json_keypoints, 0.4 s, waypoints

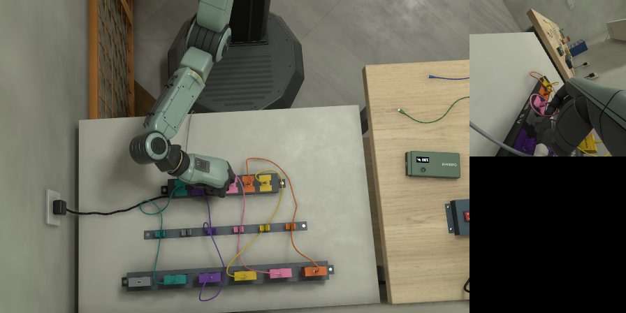R 628 -94 904, 39 9 -92, 2 99 11, 0, tips 25 42 128, 25 63 131, 8 54 76, -14 51 68. Base. Camera 819 -61 2269, -20 2 -98, 6 100 0
{"arm": {"points": [580.8, -105.2, 1014.0, 627.6, -104.0, 903.1, 627.9, -84.1, 905.2], "thumb": [25.4, 41.6, 127.8], "index": [25.3, 63.1, 131.4], "middle": [7.8, 53.7, 75.9], "ring": [-13.6, 51.5, 67.6]}, "base": [0.0, 0.0, 0.000]}

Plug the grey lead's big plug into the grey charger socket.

{"arm": {"points": [581.0, -103.6, 1012.9, 627.9, -102.0, 902.0, 628.0, -82.1, 904.1], "thumb": [24.2, 56.2, 121.1], "index": [28.0, 48.7, 121.6], "middle": [7.8, 53.5, 76.5], "ring": [-13.6, 50.8, 67.6]}, "base": [-0.1, 0.0, 0.000]}
